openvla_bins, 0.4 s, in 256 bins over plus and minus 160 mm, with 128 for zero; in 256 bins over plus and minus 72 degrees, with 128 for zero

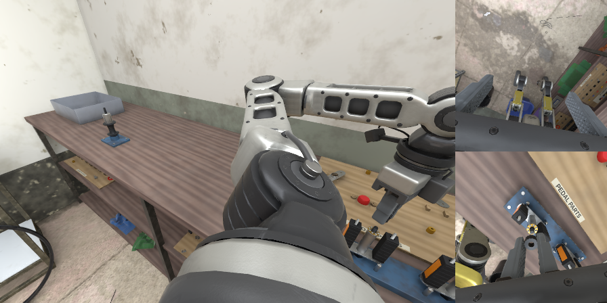R 309 123 361, 0 85 53, 89 -24 38, 18. L -426 129 -19, 0 85 52, 27 -50 82, 110. Base. Head -74 32. Camera 457, 0 -85 -52

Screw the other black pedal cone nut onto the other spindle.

129 145 140 128 128 128 25 128 128 128 128 128 128 255 128 128 128 128 128
